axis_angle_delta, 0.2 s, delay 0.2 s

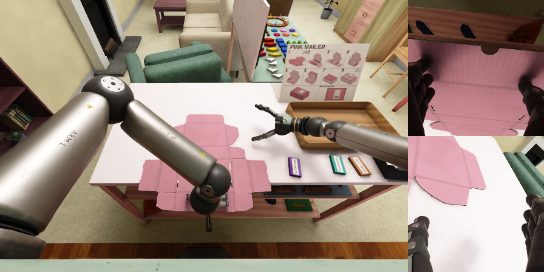R 678 -248 884, 47 77 -42, 80 -17 58, 126, tips 0 -76 145, 23 74 147, 0 74 147, -23 74 147. L 361 -15 821, 34 -5 -94, 1 100 -5, 119, tips 0 69 145, 23 -67 147, 0 -67 147, -23 -67 147. Base. Head 0 52. Camera 131 -3 1484, 62 0 -79, 0 -100 0

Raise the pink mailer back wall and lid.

right position: 3.5 0.9 -2.7; rotation: 0.69 0.39 -0.61 12.6; thumb: 0.0 0.0 0.0; index: 0.0 -0.1 0.0; middle: 0.0 -0.1 0.0; ring: 0.0 -0.1 0.0
left position: 0.1 -0.1 -1.4; rotation: -0.60 0.74 -0.30 0.3; gripper: 11.9; thumb: 0.0 0.1 0.0; index: 0.0 0.0 0.0; middle: 0.0 0.0 0.0; ring: 0.0 0.0 0.0
base: 0.0 0.0 0.0
head: -0.1 0.0
